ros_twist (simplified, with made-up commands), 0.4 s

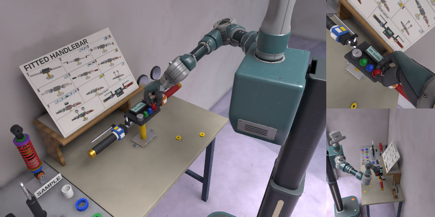R 487 -113 202, 4 -3 -100, 100 -1 4, 13, tips 15 34 124, 24 62 125, 6 62 125, -10 43 55, -22 42 51. Base. Camera -6 695 924, 38 -69 -62, -89 -46 -3

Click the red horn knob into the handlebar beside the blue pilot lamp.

twist: {linear: {x: -0.002, y: 0.000, z: -0.012}, angular: {x: 0.02, y: 0.05, z: 0.00}}
gripper: {position: 0.000}
thumb: {thumb_x: 0.002, thumb_y: 0.019, thumb_z: -0.009}
index: {index_x: -0.004, index_y: -0.009, index_z: -0.003}
middle: {middle_x: 0.000, middle_y: -0.008, middle_z: -0.002}
ring: {ring_x: 0.000, ring_y: 0.000, ring_z: 0.000}
little: {little_x: 0.000, little_y: 0.000, little_z: 0.000}
cmd_vel: {linear: {x: 0.000, y: 0.000}, angular: {z: 0.000}}
